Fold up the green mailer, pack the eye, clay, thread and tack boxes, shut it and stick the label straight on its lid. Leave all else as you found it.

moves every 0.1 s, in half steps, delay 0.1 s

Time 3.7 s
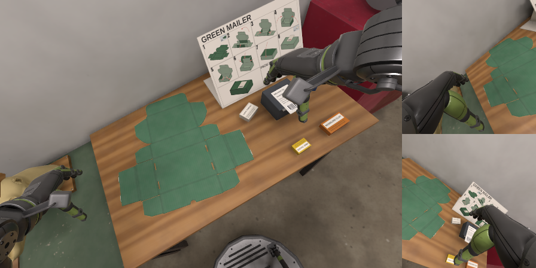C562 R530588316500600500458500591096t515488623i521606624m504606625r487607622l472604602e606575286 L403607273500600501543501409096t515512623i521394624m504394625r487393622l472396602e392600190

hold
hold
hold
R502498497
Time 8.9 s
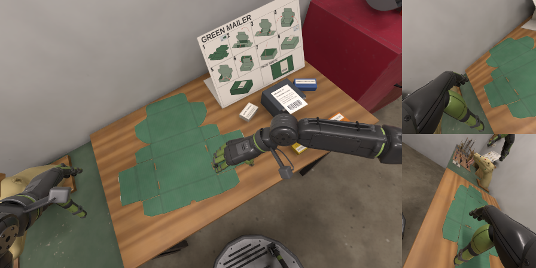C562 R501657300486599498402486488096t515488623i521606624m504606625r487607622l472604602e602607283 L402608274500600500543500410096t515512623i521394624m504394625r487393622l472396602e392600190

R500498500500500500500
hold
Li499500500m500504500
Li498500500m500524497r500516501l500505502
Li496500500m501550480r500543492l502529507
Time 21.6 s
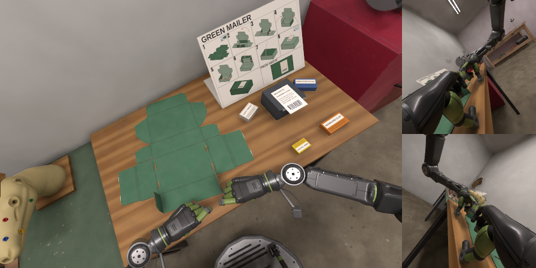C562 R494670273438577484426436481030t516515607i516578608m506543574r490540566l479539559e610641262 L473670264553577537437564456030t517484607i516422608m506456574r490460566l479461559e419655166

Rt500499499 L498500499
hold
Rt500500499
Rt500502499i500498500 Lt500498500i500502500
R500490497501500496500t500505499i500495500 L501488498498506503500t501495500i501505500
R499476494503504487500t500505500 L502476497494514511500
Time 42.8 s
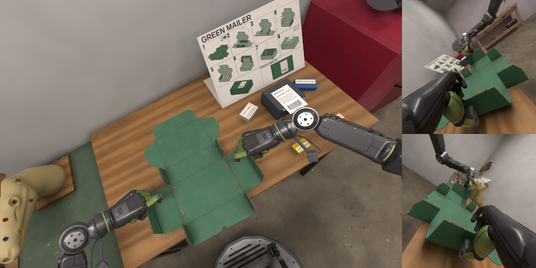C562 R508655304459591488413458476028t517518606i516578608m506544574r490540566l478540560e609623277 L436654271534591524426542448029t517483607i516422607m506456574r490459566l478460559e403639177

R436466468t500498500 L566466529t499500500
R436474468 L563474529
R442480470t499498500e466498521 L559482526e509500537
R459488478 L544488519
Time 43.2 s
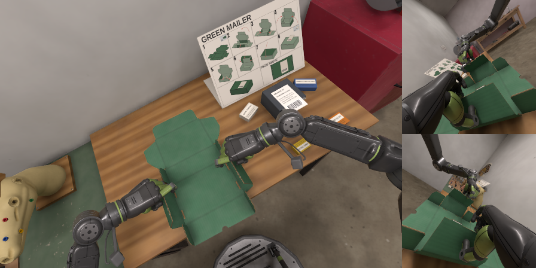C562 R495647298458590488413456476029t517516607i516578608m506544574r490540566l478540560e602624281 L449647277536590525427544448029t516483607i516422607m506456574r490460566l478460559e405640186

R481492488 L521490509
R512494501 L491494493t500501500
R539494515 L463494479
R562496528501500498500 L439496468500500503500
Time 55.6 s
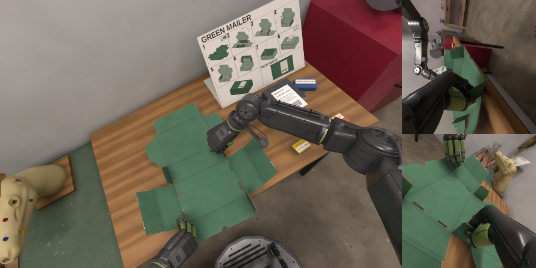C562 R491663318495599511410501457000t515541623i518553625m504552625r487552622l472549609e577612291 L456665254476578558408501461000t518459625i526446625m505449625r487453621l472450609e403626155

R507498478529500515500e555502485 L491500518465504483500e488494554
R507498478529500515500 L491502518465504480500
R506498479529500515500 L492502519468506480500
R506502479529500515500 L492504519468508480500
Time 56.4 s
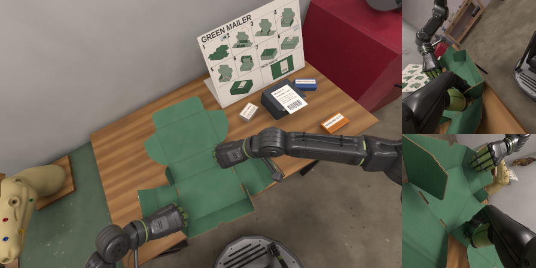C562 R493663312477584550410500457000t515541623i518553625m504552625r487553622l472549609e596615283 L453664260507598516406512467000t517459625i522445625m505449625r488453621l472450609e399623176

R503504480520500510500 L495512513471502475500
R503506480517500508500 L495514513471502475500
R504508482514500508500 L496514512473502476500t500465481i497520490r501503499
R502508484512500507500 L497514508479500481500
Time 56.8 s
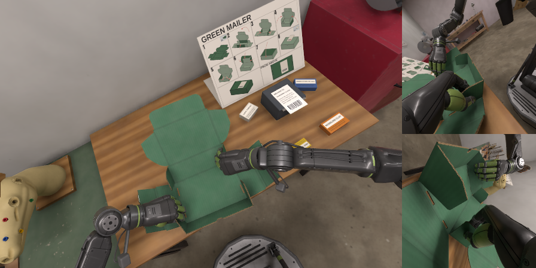C562 R494664310471574561410501457000t514541623i518553625m504552625r487553622l472549609e601618279 L451665263524597496409522466000t517458624i522445626m505449625r488453621l472450609e402626185

R501508486509500505500 L499512504485500486500
R501506488t505530485i501481491m501489494r501492496 L502508501491500493500
R499506492
hold
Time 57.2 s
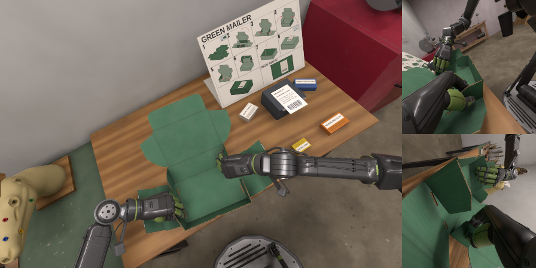C562 R495664308469569566410501457000t514540623i520553625m504552625r487553622l472549609e604621276 L451666264532594487410526464000t517458624i522445626m505449625r488453621l472450609e404627190

hold
R502508494499504502500i498483492r501493497 L504506498502504501500
R508510493499508502500 L506506499505508504500
R513512490498510499500 L507508501505510504500
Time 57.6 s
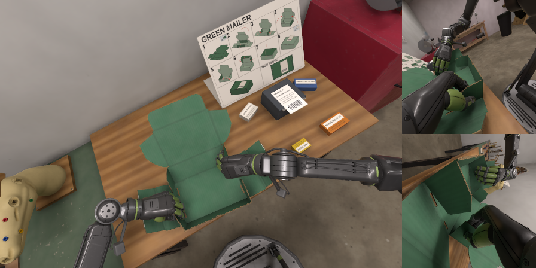C562 R495664308470569566409500459000t514540623i524552625m504552625r487553622l472549609e604621275 L451666264531594488409525466000t517458624i522445626m505449625r488453621l472450609e404627191

R517518488497510498500i495485493r502493497 L506508502502510501500
R518522484 L505510504496508499500
R519528479497504498500 L505510504492504497500
R517530478t508530485i497483492 L503512505491500495500
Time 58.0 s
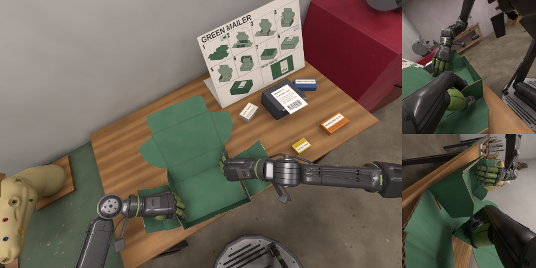C562 R497665306473568568407500463000t512540623i522552625m504552625r487552622l472549609e605624272 L451666265530594486407525472000t517458624i522444626m505449625r488453621l472450609e406627194

R516532480 L502512504491500495500t499466481i498521489
R514534483t510530485i498482491m501489494 L502512504492500497500
R511534486 L502512504494500498500
R510530490t511530485i498481491l502499499 L503512502496500499500
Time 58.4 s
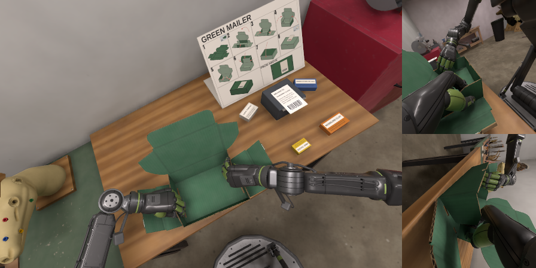C562 R499668302473568569407499464000t512540623i520553625m506552625r488551621l471550609e608626269 L451667265533592480408526471000t517457624i520444625m505448625r488452622l472450609e407627198

R509526495 L503510502496498499500t499467482
hold
hold
hold
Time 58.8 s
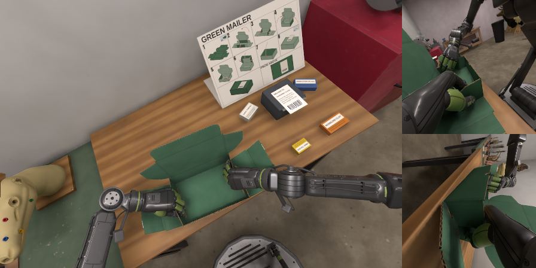C562 R500669301473568569407500464000t513540623i523552625m507551625r488550621l472550609e608627267 L451668266534592478408526470000t517457624i520444625m505448625r488452622l472450610e408627199

hold
Rt510531484m498489494r500496498
Rt510529486i497483492m498490494 L504508501t497470484i500520491
Rt510528487i497484492m499491495 L503512502497500500500t497471485i500519491
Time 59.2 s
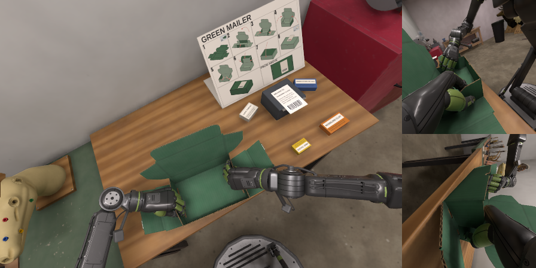C562 R500669301473568568407500464000t514540623i522552625m504551625r487550621l472550609e608627267 L451668266534592478408526470000t517457624i520444625m505448625r488452622l472450610e408627199

Rt510527487m501493496r501497499 L503514502494500498500t496472486
Rt510526488 L502514504492500497500t496473487i501518492m499510495
L502516504491498498500t496474487
L502514504493498499500
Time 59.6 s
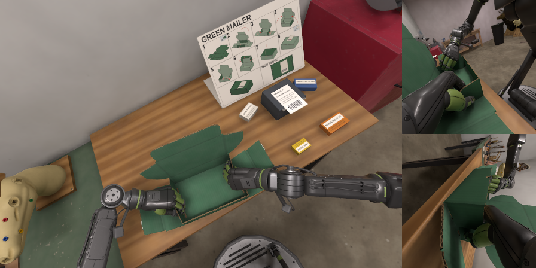C562 R500670301473568568407500464000t514540623i517552625m504551624r487551621l472550609e608627268 L451669266535590474409527469000t516457624i516445625m503448625r488452622l472450610e409627201

Rt510525489 L502514504491500498500m502509495
Ri503485493l500499500 L502514504490498497500t496475488
L502514504485498496500t495476488
Rt509525489m501494497 L502514504484498495500
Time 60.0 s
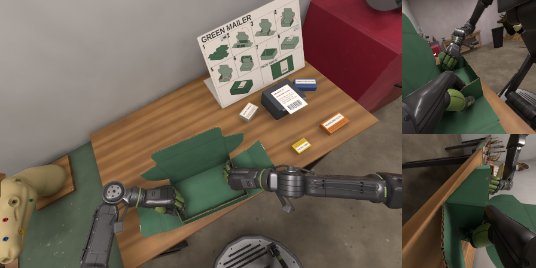C562 R500670301473568568407500464000t515539624i522552625m504551624r488550621l472550609e608627268 L451669267538587468410527467000t516457624i516445625m504448625r488452622l472450610e411627204

Ri496488494l500498499 L503514502482498494500
L503512502484498495500
L502512501485498496500
Rt507524489i498486494m500493497 L503514500488498499500
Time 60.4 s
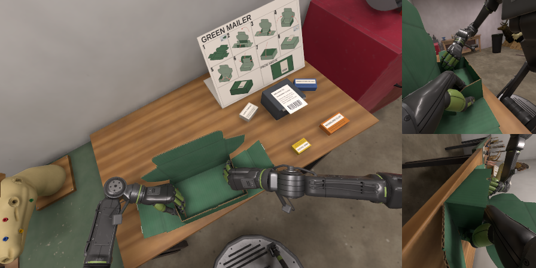C562 R500670301473568568407500464000t516540624i521552625m504551624r488550621l471550609e608627268 L451669267541582459411527465000t516458624i516445625m504449625r488453621l472450610e413627209

R503508502498500496500t504514495i500492497m500496498r500498499l501499500 Lt503472486i503514494m501508496r500503498
R503508502499498494500t500501500i501499500m500499500r500499500l501500500
R504506501499498494500t500498500i501502500m500502500r500502500l500502500
R504504501499498494500t500497500i500504500m500504500r500504500l500503500
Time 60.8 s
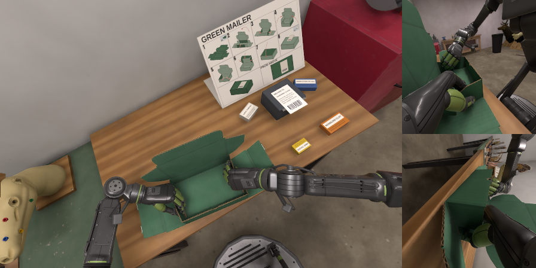C562 R500670300474568568407502462000t516538624i521553625m504552625r487551621l472550609e608626268 L451669267541582459411527464000t517458624i518445625m504448625r487452621l472450610e413627209

R502498501499496494500t501492500i500512501m500511500r499514500l499512500
R500492503501496496500t500488500i500513500m500513501r500512500l499515500
R502486501501498496500t499491500i500509500r501509500l500511500 L501514498
R503476500498498496500t499496500m500505500r501506500l500509500 L501514498487500497500
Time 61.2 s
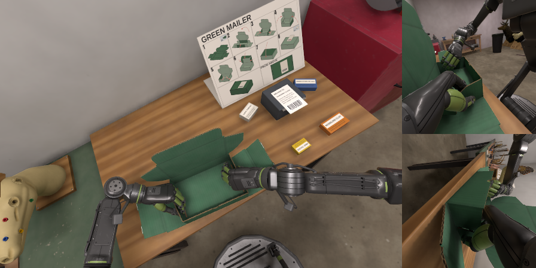C562 R501669300474569567409505460021t516528624i521565626m504564625r487563621l471563609e608625270 L451669267541582460411527464000t518457624i519444625m504448625r487453621l472450610e413627209

R502462497490500497500m500502500l501505500
R505450494480504497500
R505440491470506497500l501501500
R507434488461506495500
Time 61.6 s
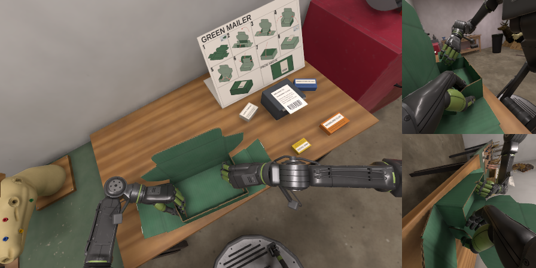C562 R502661299477576560408503461026t515526624i521567626m504567625r488568621l472569609e608620273 L451669267541582459411527464000t518457624i519444625m504448625r487453621l472450610e414627209

R511436489455504495500
R512440491453498499500
R511452493457494500500
R508462496466494501500
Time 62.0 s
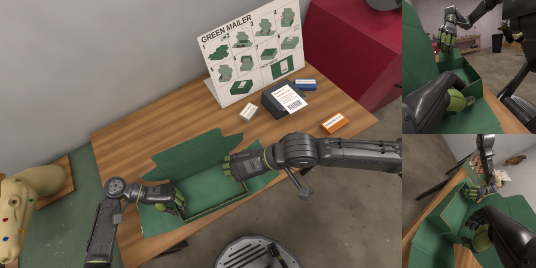C562 R504648295479592533408493462026t515526624i521567626m504567625r488568621l472570609e608610279 L451669267541582459411527464000t518457624i519444625m504448625r487453621l472450610e414627209

R504476498476496502500
R501490498
R498498499
hold
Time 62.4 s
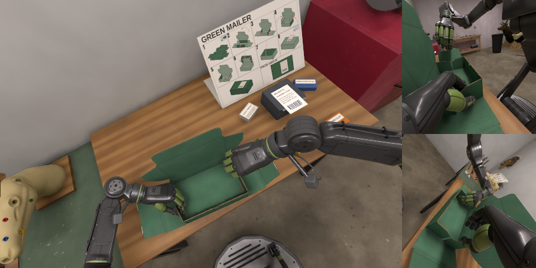C562 R505644294478596519409487461026t515526624i521567626m504567625r488568621l472570609e609608280 L451669267541582459411527464000t518457624i519444625m504448625r487453621l472450610e414627209

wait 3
R496500502
R495502503
hold
hold
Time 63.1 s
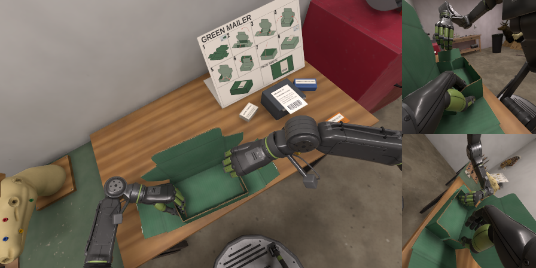C562 R505644294478596519409487461026t515526624i521567626m504567625r488568621l472570609e608608280 L451669267541582459411527464000t518457624i519444625m504448625r487453621l472450610e414627209

hold
Rt500499500i500502500m500501500
Rt500491502i501512502m500507501r500495498l500499500
Rt500477502i501522502m501519502r501479485l503487495
Rt500468499i502531499m502529501r502474467l507471479
Rt500471497i502526497m502530499r502480453l507472460
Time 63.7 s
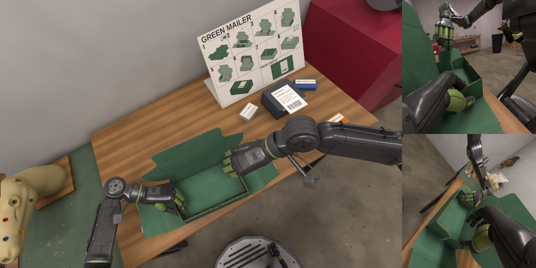C562 R505644294478596519409487461057t515511627i522585628m504581627r488552611l475560606e608608280 L451669267541582459411527464000t518457624i519444625m504448625r487453621l472450610e414627209

Rm502520498l503486460
Rr500500481l500498477
Rm500503499r500501495
Rr500501497l500500498
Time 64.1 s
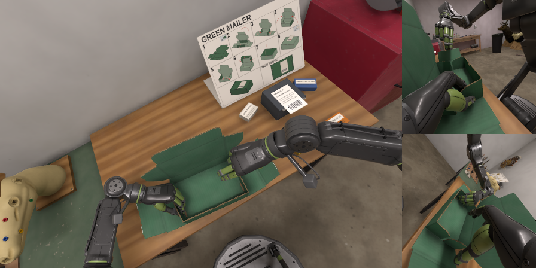C562 R505644295478596519409487461096t515488623i524605624m507606625r490539568l479539563e608608280 L451669267541582459411527464000t518457624i519444625m504448625r487453621l472450610e414627209

Rl500500498
hold
Rr500500499l500500498
hold
R505498504496500502500t500515502i500489501m500490500
R523494510486498505500t500517501i500486501m500488500
R542492520476498512500t500514501i500488500m500488500
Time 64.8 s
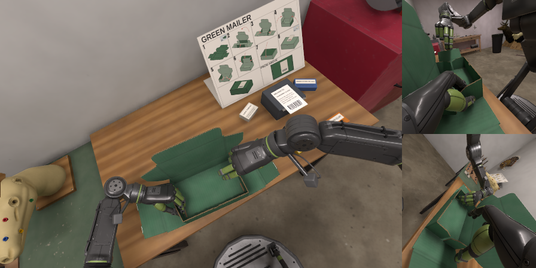C562 R506644295477596517409485462088t515496624i524598626m506600625r490540566l478539560e608608280 L451669267541582459411527464000t518457624i519444625m504448625r487453621l472450610e414627209

R562490531465496518500t500509500i500490500m500488500
R577492538462496523500i500496500m500494500
R583502540464496530500t500504500i500495500m500495500
R584516538467496535500t500502500i500499500m500499500
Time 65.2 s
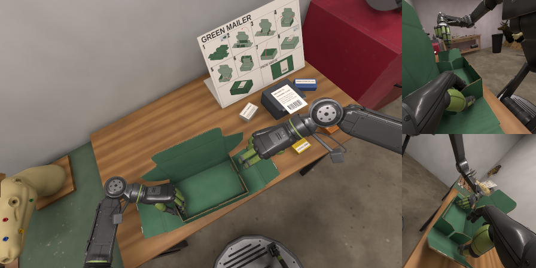C562 R520642301463593493414463466064t515508625i524587626m506588625r490540566l478539560e616607274 L451669267541582459411527464000t518457624i519444625m504448625r487453621l472450610e414627209

R583532534474496540500t500513499i500494500m500493499r500500498l501501498e514524473
R575546531480498542500t500502500i500498500m500498500r500501500l501500499e499538479
R559554526484500540500t500497500i500500499r500500501e478562483
R540560516487498533500i500502500m500501501r500500501l500500501e460578486
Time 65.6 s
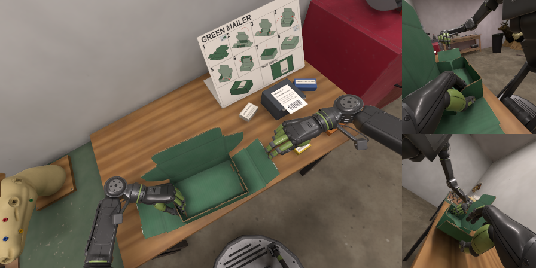C562 R537649307437574477430433474054t515514624i524583626m506584625r490540565l479539559e620612268 L451669267541582459411527464000t518457624i519444625m504448625r487453621l472450610e414627209

R518562506490498525500e451574492
R496556499494498518500e449562493
R476540492494498511500e458548492
R463522486495500506500e469540488
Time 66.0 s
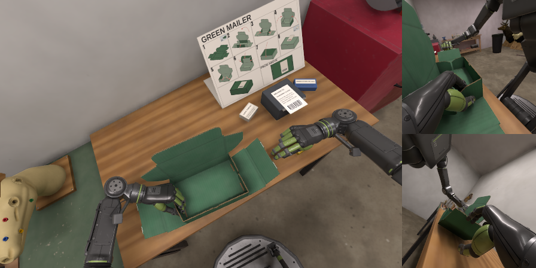C562 R540660308425560472444420479060t515509625i524584626m506584626r490540566l479539560e611627265 L451669267541582459411527464000t518457624i519444625m504448625r487453621l472450610e413627209

R454504481498500503500e480530484
R444490477499500504500e490520487
R434480474
R430478473
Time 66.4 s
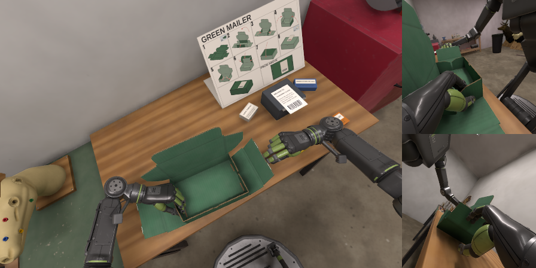C562 R529661304422556471448417480060t515509625i524584626m506584626r490540566l479539560e606634262 L451669267541582459411527464000t518457624i519444625m504448625r487453621l472450610e414627209

R428478472
R429484470
R433492473
R437500476e479512501
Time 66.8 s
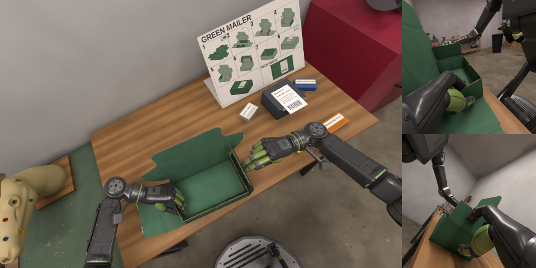C562 R514657298422556471448417480060t515509625i523584626m506584626r490540566l479539560e603637261 L451669267541582459411527464000t518457624i519444625m504448625r487453621l472450610e414627209

R450510483500500497500
R464518487502500494500t500505500i500496500m500495500
R475518490504500488500m500495500
R482514494506500482500t500505500i500495500m500495500
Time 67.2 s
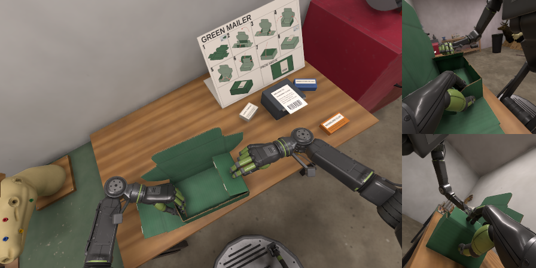C562 R505659294424558471445419479055t515511625i524582626m506581625r490540566l479539560e599639261 L451669267541582459411527465000t518457624i519444625m504448625r487453621l472450610e414627209

R490508497509500479500t500504500i500495500m500501500
R493504499510500475500t500502500i500499500m500499500
R494504501509500472500t500506499i500498499m500497499r500500499l500500499
R496506499511500473500t500506499i500496499m500495499r500500498l500500498
